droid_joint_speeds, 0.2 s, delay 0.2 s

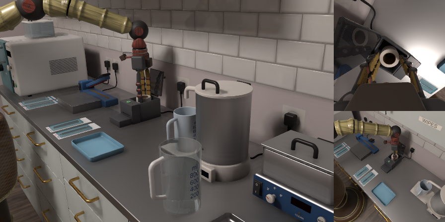R joints 74 42 15 54 0 68 23, 242 -740 103, 1 -1 -100, -99 13 -1, 64. Torso joints 191. Camera -1098 -1046 519, 93 14 -34, 14 -99 -4

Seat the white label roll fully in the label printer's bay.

[0.00, 0.03, 0.05, 0.03, 0.00, -0.11, 0.00, 0.55, 0.000]
